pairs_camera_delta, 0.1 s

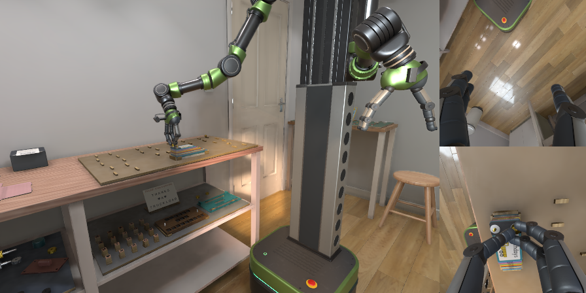R -215 -20 1042, 2 98 22, -66 -15 73, 0, tips 0 -5 142, 12 11 146, -12 -1 142. L 444 -54 558, 3 98 22, 97 3 -25, 126, tips 0 75 145, 12 -74 147, -12 -74 147. Base. Camera 295, -3 -97 -22

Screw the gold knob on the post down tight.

R: position x=+0 y=+2 z=+1 rotation rx=+0.4 ry=+14.1 rz=+3.2 thumb thumb_x=+0 thumb_y=+7 thumb_z=-3 index index_x=+0 index_y=-9 index_z=-3 middle middle_x=+0 middle_y=-1 middle_z=+0 | L: position x=-1 y=+0 z=+0 | base forward=+0 left=+0 turn_left=+0.0
